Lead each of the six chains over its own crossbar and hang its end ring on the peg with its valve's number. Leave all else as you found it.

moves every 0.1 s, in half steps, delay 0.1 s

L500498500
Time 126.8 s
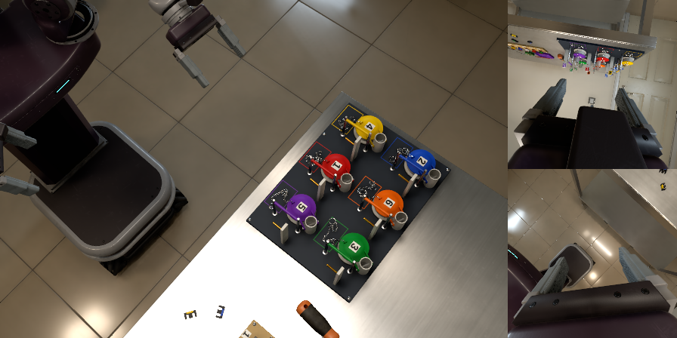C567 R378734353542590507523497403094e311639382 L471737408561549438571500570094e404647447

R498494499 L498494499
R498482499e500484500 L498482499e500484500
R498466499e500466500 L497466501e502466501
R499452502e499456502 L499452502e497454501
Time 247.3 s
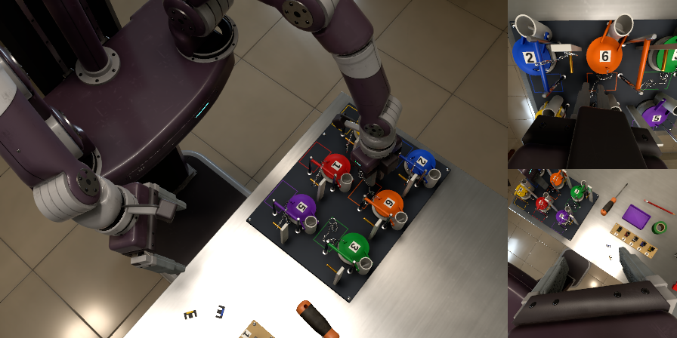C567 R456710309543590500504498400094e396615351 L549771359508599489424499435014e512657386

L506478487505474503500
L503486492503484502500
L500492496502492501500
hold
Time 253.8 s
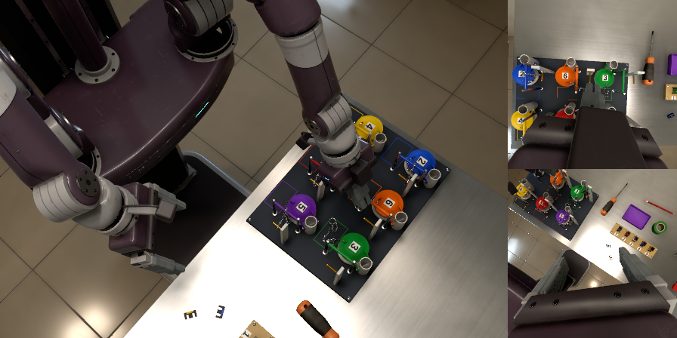C567 R456710309543590500504498400094e397614351 L538746336533587464427500432002e494637383

hold
hold
hold
hold
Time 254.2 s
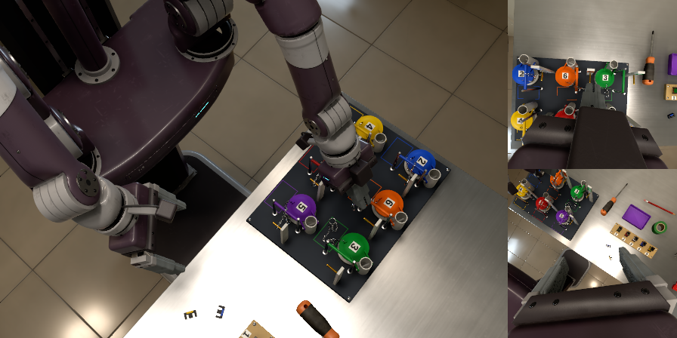C567 R456710309543590500504498400094e397614351 L538747336533587464427500432002e494638383

hold
hold
hold
hold
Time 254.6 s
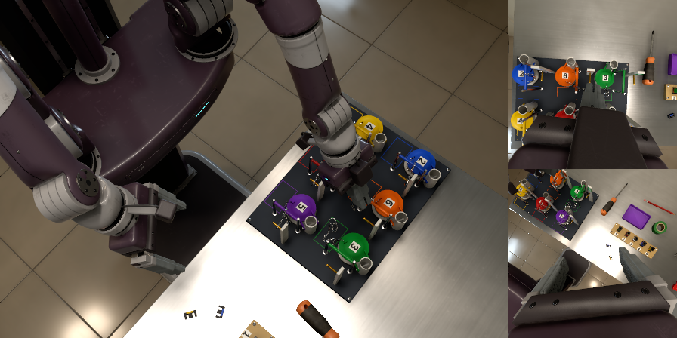C567 R456710309543590500504498400094e397614351 L538747336533587464427500432002e494638383

hold
hold
hold
hold
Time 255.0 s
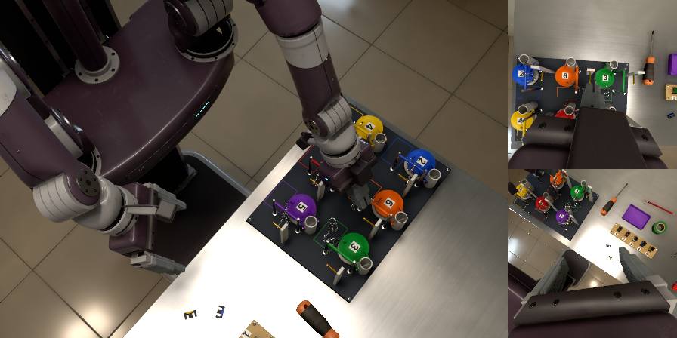C567 R456710309543590500504498400094e397614351 L538747336533587464427500432002e494638383

hold
hold
hold
hold
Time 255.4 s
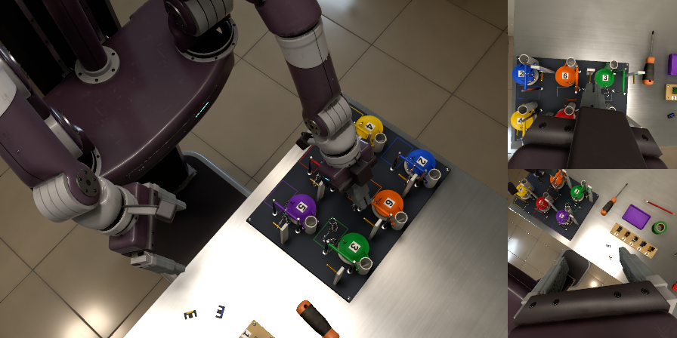C567 R456710309543590500504498400094e397614351 L538747336533587464427500432002e494638383

hold
hold
hold
hold
